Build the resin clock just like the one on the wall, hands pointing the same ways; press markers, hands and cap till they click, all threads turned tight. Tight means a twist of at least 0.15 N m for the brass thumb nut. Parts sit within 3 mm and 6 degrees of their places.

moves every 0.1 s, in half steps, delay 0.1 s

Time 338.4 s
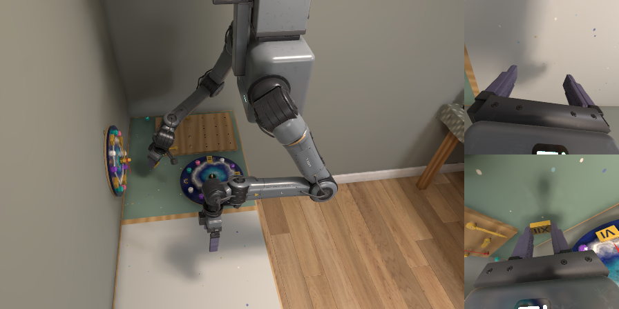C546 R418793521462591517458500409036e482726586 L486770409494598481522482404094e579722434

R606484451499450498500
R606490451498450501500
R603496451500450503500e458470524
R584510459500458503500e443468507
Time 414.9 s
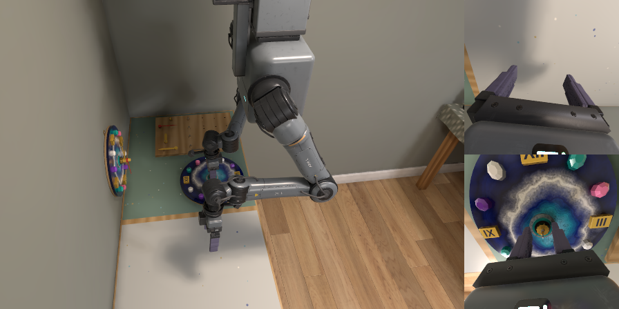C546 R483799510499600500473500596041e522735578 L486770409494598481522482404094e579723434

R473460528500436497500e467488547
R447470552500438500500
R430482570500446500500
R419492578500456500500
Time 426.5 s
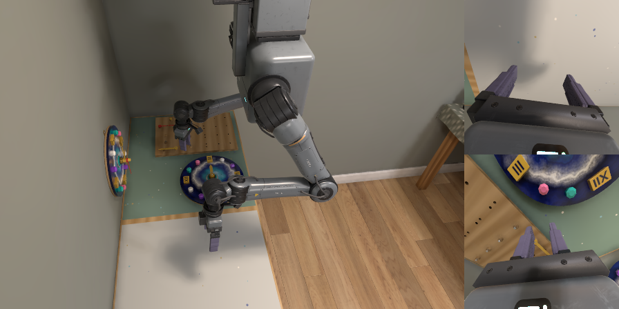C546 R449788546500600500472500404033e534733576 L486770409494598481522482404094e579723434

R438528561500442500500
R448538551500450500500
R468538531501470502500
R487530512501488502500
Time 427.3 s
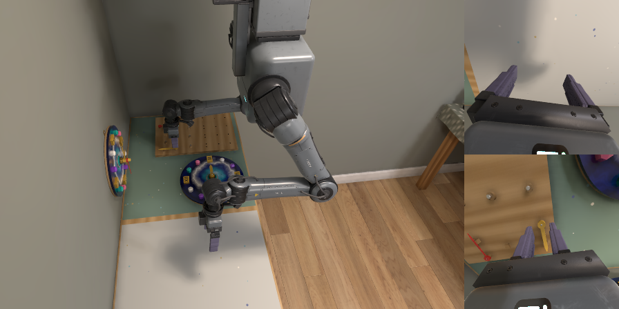C546 R436797559500600500514500401033e526735565 L486770409494598481522482404094e579723434

hold
R502518499
R503534500
R503532500
R500522500
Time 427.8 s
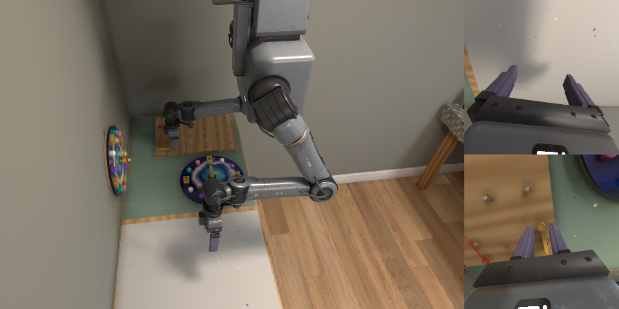C546 R436801559500600500514500401033e526735565 L486770409494598481522482404094e579723434

hold
hold
R500500500500500500467
hold
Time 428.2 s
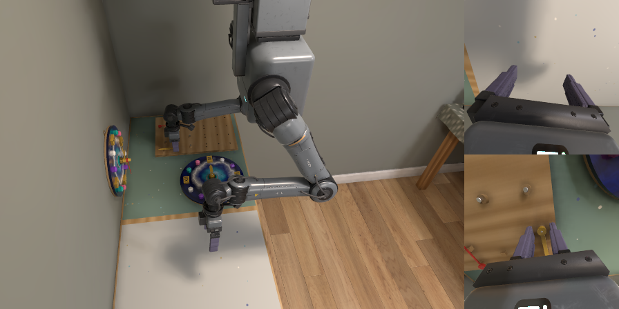C546 R436804559500600500514500401033e526736564 L486770409494598481522482404094e579723434

hold
hold
hold
hold
hold
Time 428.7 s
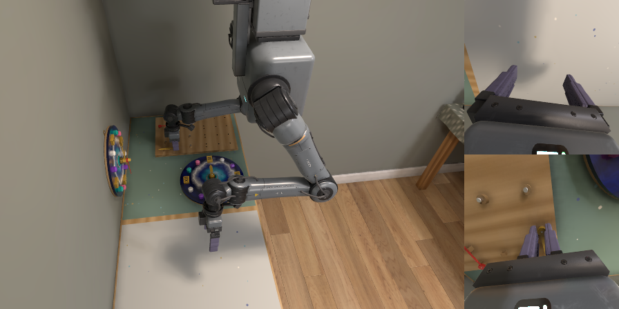C546 R436804559500600500514500401017e526736564 L486770409494598481522482404094e579723434

hold
R500486500
R502468496
R520450477
R543442458
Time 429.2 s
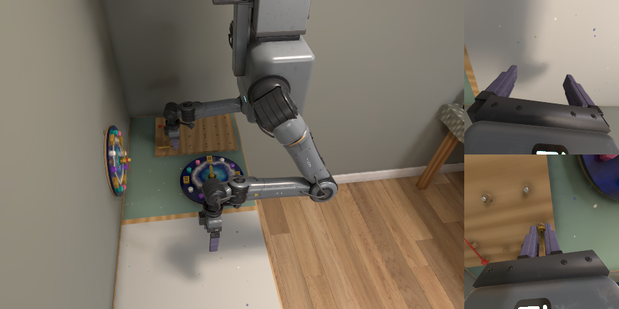C546 R438797557500600500514500401017e528735566 L486770409494598481522482404094e579723434

R563452438
R575466424
R582474416
R583480413
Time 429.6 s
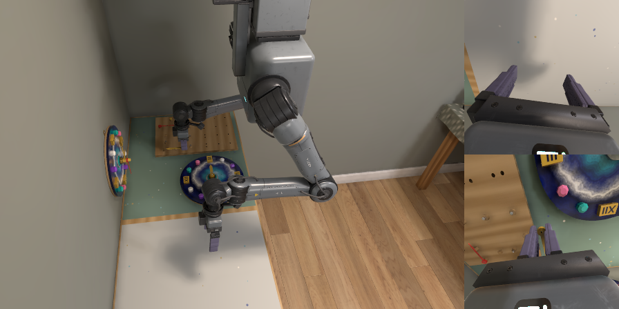C546 R451789544500600500514500401017e535733573 L486770409494598481522482404094e579723434

R581484415
R581486415
R583490413
R581496415
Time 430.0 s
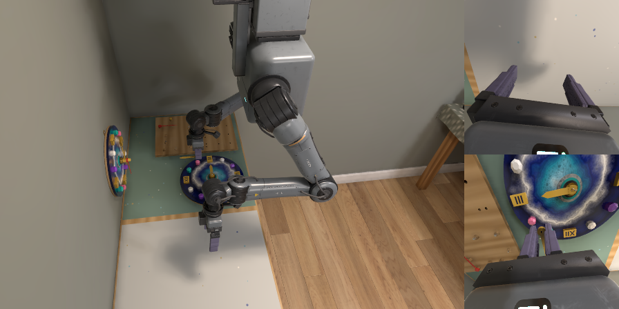C546 R470786525500600500514500401017e536731586 L486770409494598481522482404094e579723434

R569508429
R554520445
R529526468
R509524488
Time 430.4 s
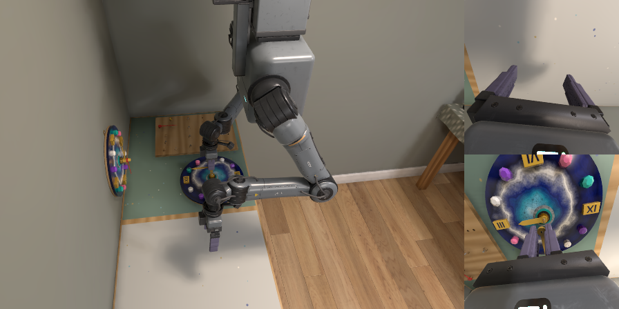C546 R484788511500600500514500401017e527731590 L486770409494598481522482404094e579723434

R499514498
hold
hold
hold
hold
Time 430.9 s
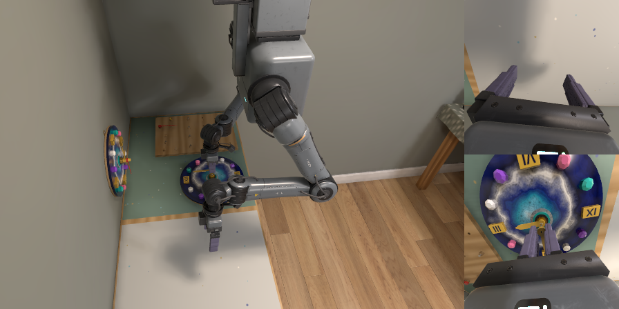C546 R484791510500600500514500401017e527732589 L486770409494598481522482404094e579723434

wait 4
R501506502
R501512502500502500500
R503520500
R502524499
R500518500
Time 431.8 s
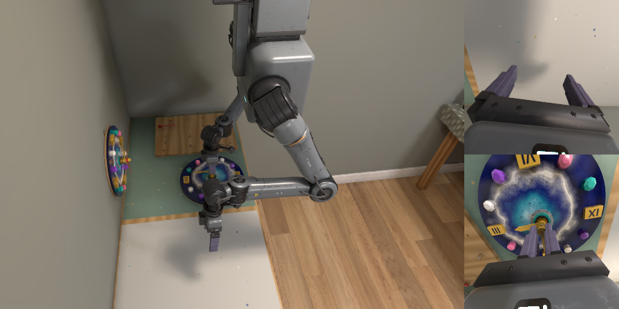C546 R484793511500600500513500401017e528731589 L486770409494598481522482404094e579723434

R500510500
R500508500
R500508500
hold
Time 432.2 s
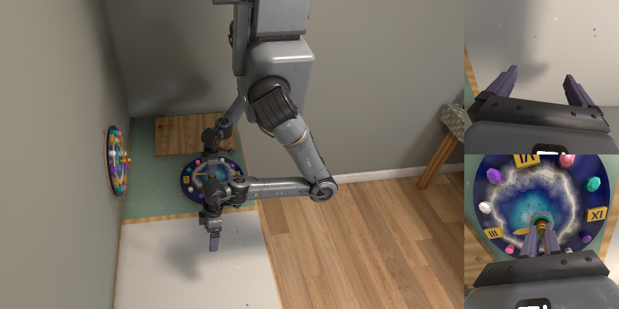C546 R484796511500600500513500401017e529732588 L486770409494598481522482404094e579723434

hold
hold
R501508502
R501514502
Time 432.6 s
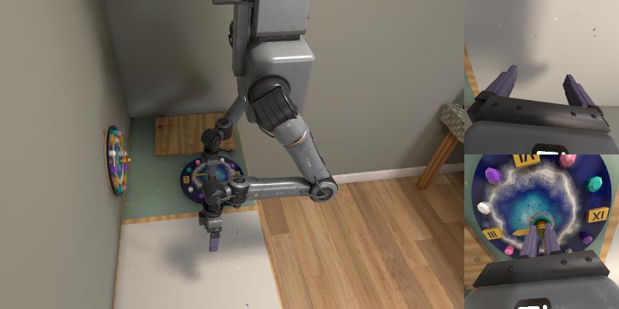C546 R484797511500600500513500401017e529732588 L486770409494598481522482404094e579723434

R501516502
R501518502
hold
R502516503
R501508502
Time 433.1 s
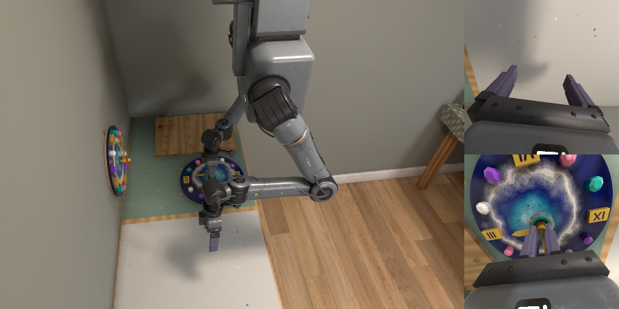C546 R484798511500600500513500401017e529732588 L486770409494598481522482404094e579722434

R501502502
R501500502
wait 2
R500500500500500500516
hold
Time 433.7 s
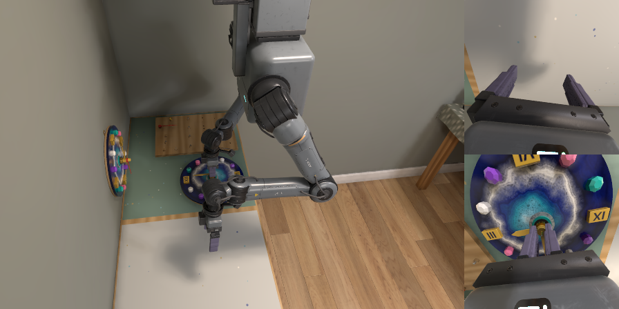C546 R484798511500600500513500401017e529732588 L486770409494598481522482404094e579723434

hold
hold
hold
hold
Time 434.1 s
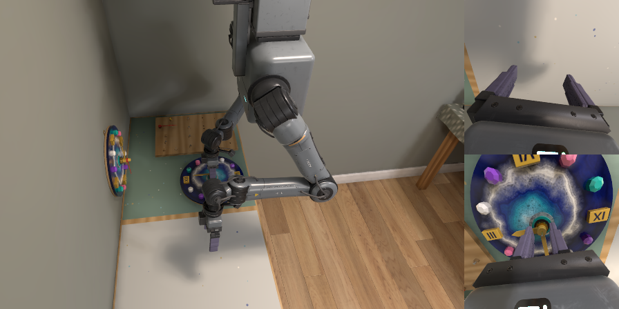C546 R484798511500600500513500401033e529732588 L486770409494598481522482404094e579723434

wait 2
R500486500
R498470504
R483454520
R466444541
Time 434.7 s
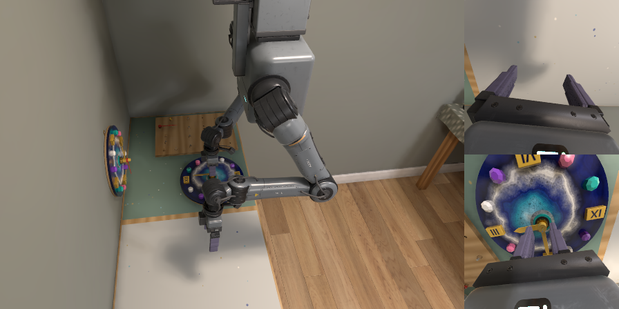C546 R483793511500600500513500401033e529731589 L486770409494598481522482404094e579723434

R448456564
R435476581
R429490588
R427494589
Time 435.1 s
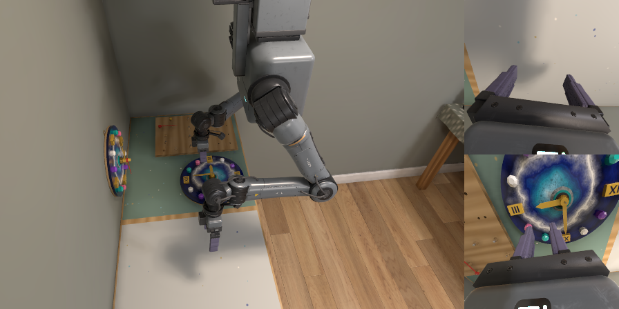C546 R469785529500600499513499401033e539730586 L486770409494598481522482404094e579723434

R427496589503500500500
R425498591
R423498590
R424500589
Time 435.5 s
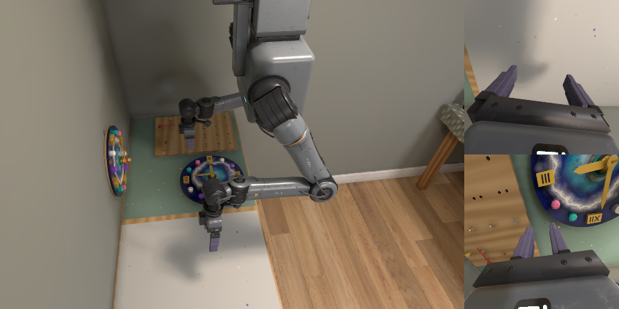C546 R455784546500600500513500401033e541731577 L486770409494598481522482404094e579723434

R426502588
R424504589
R424506589501498502500
R424508589
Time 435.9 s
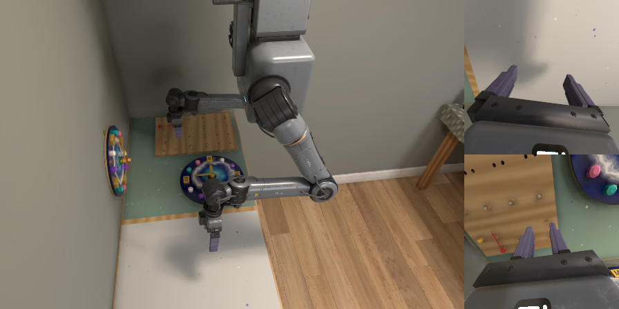C546 R439785566500600500513500401033e531735568 L486770409494598481522482404094e579723434

R426510588
R424510589
R424512589
R427518587
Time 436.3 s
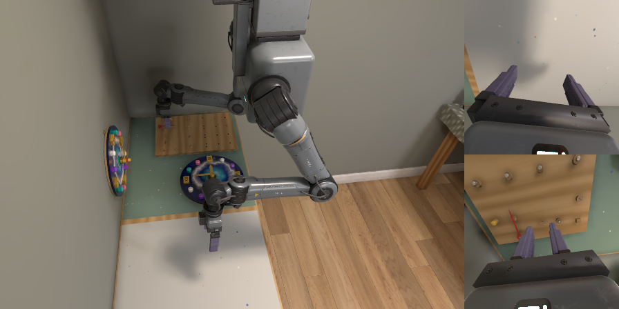C546 R423787585500600500514500401033e514736566 L486770409494598481522482404094e579723434

R436530575
R450542560
R472542533
R491532512
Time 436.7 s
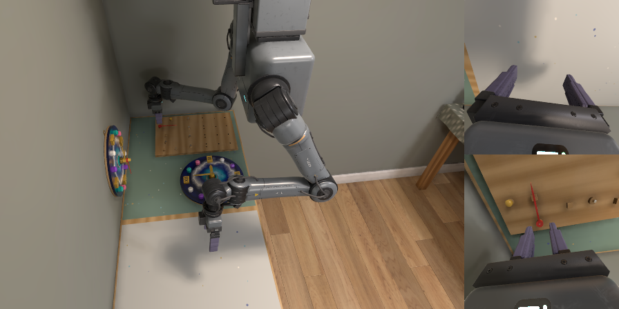C546 R410794600500600500514500401033e497734570 L486770409494598481522482404094e579723434

R498518501
hold
hold
hold
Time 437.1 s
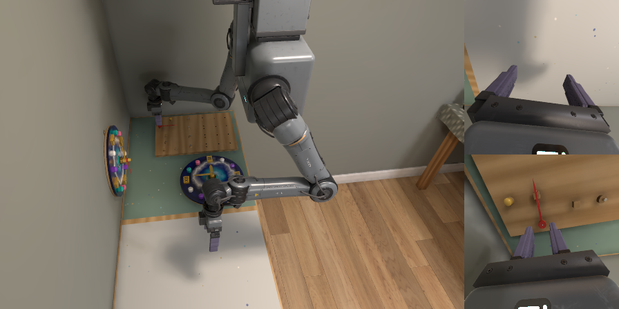C546 R410797601500600500514500401033e495733571 L486770409494598481522482404094e579723434

hold
hold
R503518498
R505532496
R503532498
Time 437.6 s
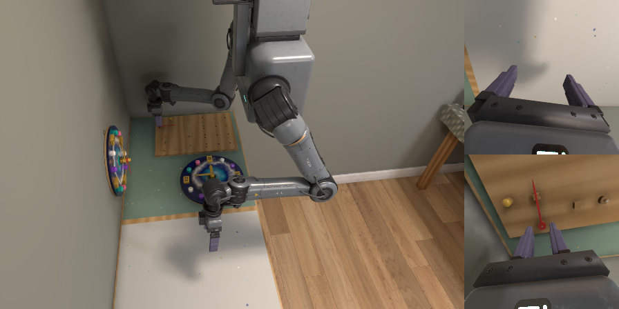C546 R410800601500600500514500401033e495733571 L486770409494598481522482404094e579723434

R499522498
R500512500
hold
hold
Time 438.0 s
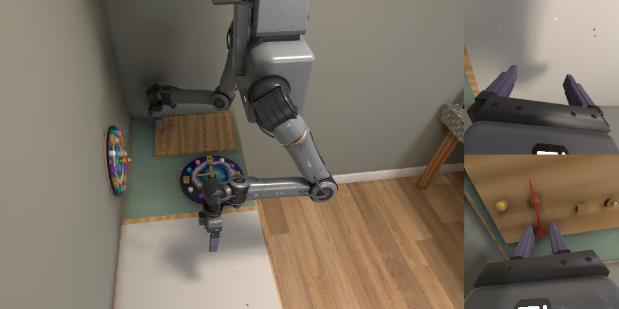C546 R410804600500600500514500401033e495733571 L486770409494598481522482404094e579723434

R500500500500500500467
hold
hold
hold
hold
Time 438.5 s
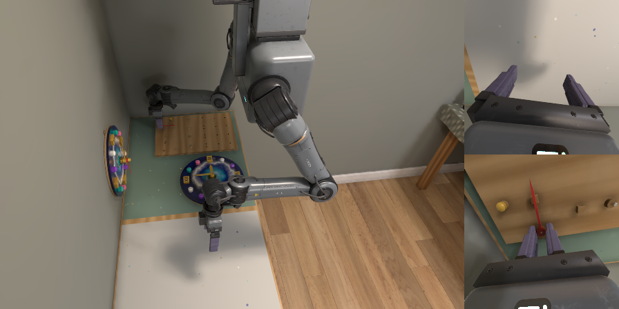C546 R410804601500600500514500401017e495733571 L486770409494598481522482404094e579723434

hold
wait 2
R500486500
R502470496
R518454477
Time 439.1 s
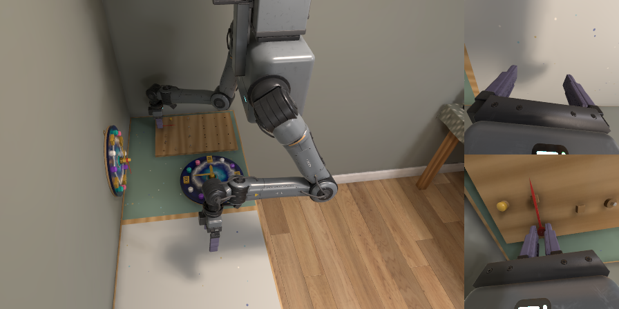C546 R410803600500600500514500401017e495733571 L486770409494598481522482404094e579723434

R537446455
R557458433
R568474417
R575484409
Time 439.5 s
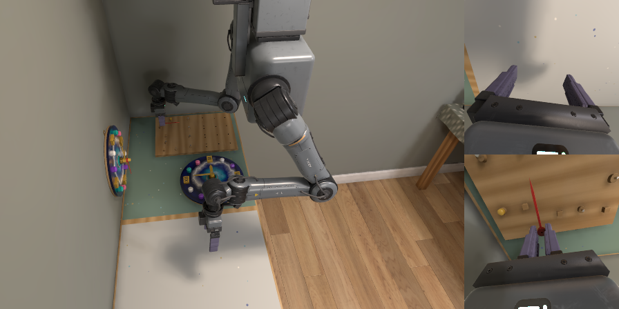C546 R417793592499600501514501401017e505735568 L486770409494598481522482404094e579723434

R573486411499500498500
R573488411
R573490411
R574490412
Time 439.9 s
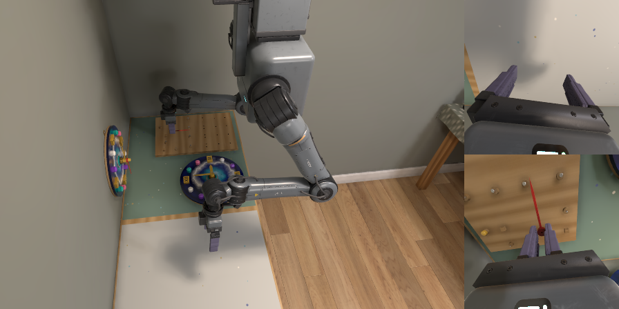C546 R433789572500600501514501401017e524736566 L486770409494598481522482404094e579723434

R574490412
R573492411
R570494410
R570494410
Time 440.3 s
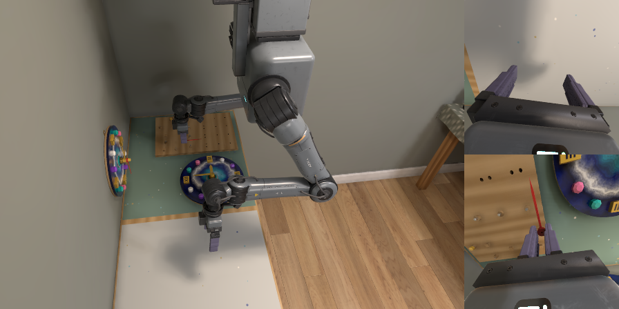C546 R450787552500600501514501401017e538733573 L486770409494598481522482404094e579723434

R573494411
R573494411
R570496410
R570498410
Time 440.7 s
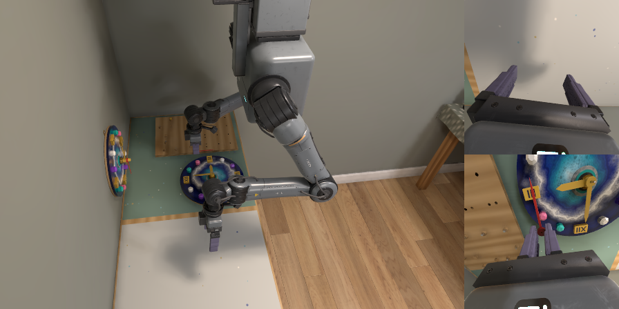C546 R466786532500600501514501401017e539730586 L486770409494598481522482404094e579723434

R570502413
R559512429
R542522446
R521526472
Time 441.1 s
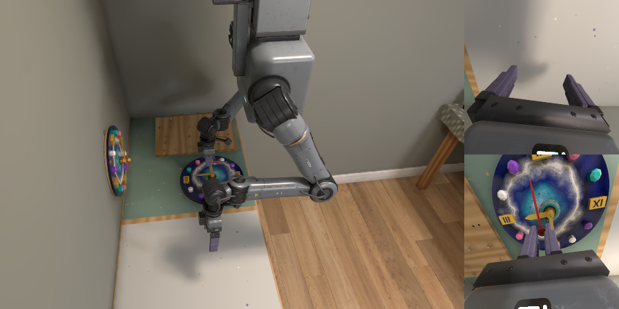C546 R481786514500600500514500401017e528731591 L486770409494598481522482404094e579723434

R507524490
R500514500
hold
hold
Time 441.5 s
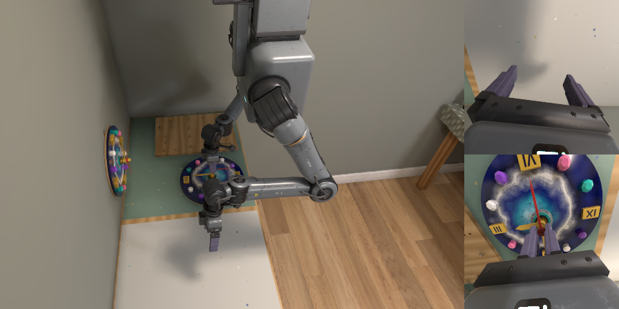C546 R484791510500600500514500401017e527731590 L486770409494598481522482404094e579723434

hold
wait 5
R497506500500502500500
R497512500
R500510500
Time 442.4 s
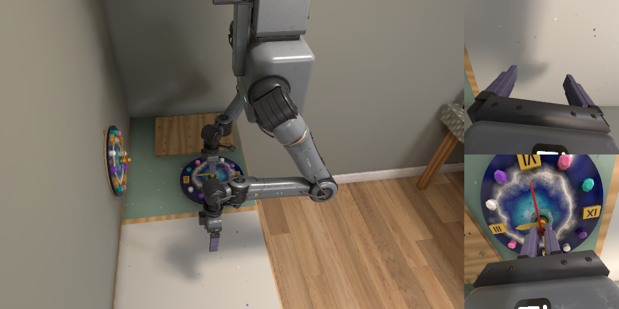C546 R484791511500600500514500401017e527731590 L486770409494598481522482404094e579723434

R502504499
R500504500
R500506500
R501508502
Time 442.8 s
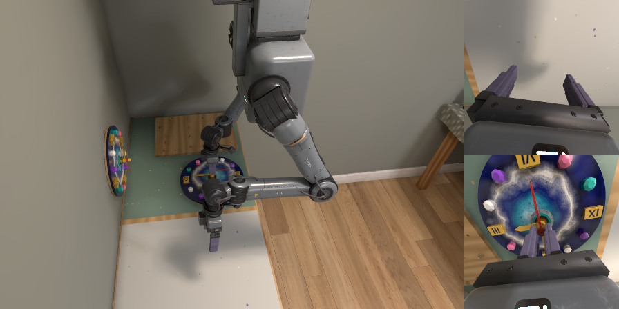C546 R484793511500600500513500401017e527732589 L486770409494598481522482404094e579723434

R503508500
hold
hold
R503510500
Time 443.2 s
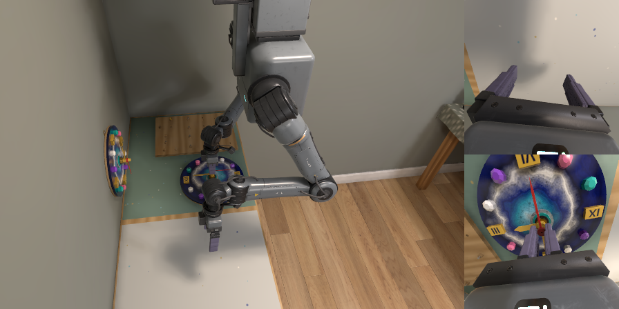C546 R484793511500600500513500401017e528731589 L486770409494598481522482404094e579722434

hold
R501508502
R503506500
R504506502
R504506499
hold
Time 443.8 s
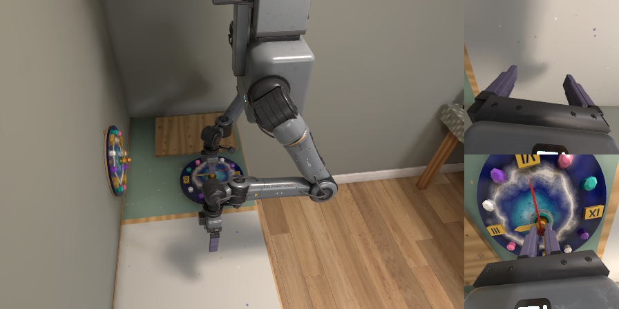C546 R484793511500600500513500401017e528731589 L486770409494598481522482404094e579723434

R502506499500500500500
hold
R499506498
R498506501
hold
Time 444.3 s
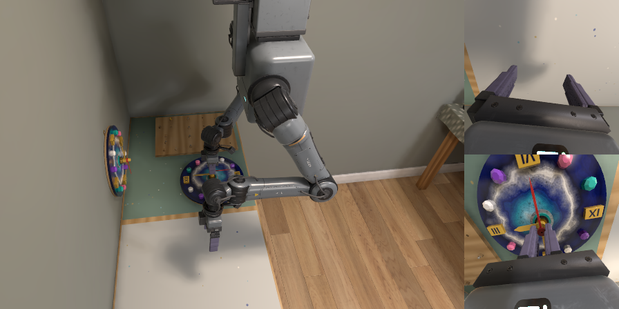C546 R484793511500600500513500401017e527732589 L486770409494598481522482404094e579723434

hold
R498506504
R499506506
hold
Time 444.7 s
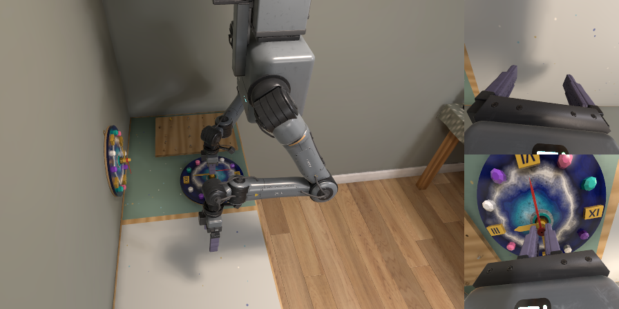C546 R484793511500600500513500401017e528731589 L486770409494598481522482404094e579723434

R504506505
R504506502
hold
R506506501
